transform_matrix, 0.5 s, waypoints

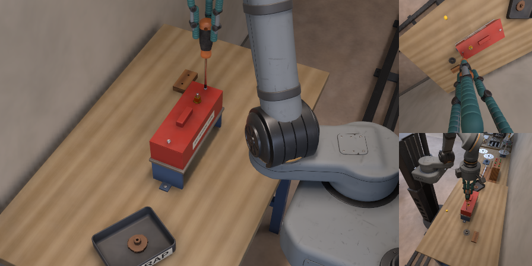R 469 -205 312, 0 0 -100, -20 98 0, 31. Base. Camera 70 694 1059, 28 -61 -74, -91 -42 0
matrix: -0.980 -0.197 0.003 0.469 -0.197 0.980 0.003 -0.205 -0.004 0.002 -1.000 0.312; gripper: 0.031
base: 0.000 0.000 0.000

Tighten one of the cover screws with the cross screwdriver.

matrix: -0.714 0.701 0.005 0.469 0.701 0.714 0.001 -0.206 -0.003 0.004 -1.000 0.312; gripper: 0.020
